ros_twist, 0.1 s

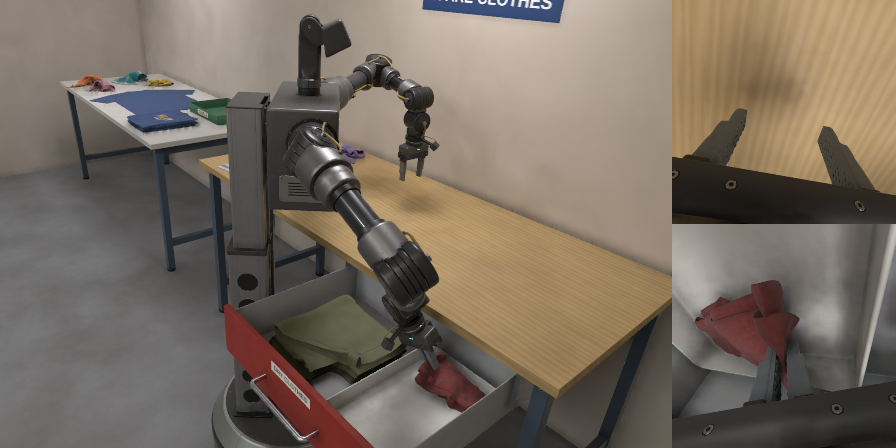R 406 -348 61, 48 -8 -87, -57 73 -38, 8. L 413 397 308, 0 0 -100, -79 -61 0, 76. Base. Camera 125 -1393 968, 1 90 -44, 100 1 4

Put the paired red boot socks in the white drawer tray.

right_twist: {linear: {x: -0.038, y: 0.037, z: -0.035}, angular: {x: 0.00, y: 0.00, z: 0.00}}
right_gripper: {position: 0.005}
left_twist: {linear: {x: 0.000, y: 0.000, z: 0.000}, angular: {x: 0.00, y: 0.00, z: 0.00}}
left_gripper: {position: 0.076}
cmd_vel: {linear: {x: 0.000, y: 0.000}, angular: {z: 0.00}}
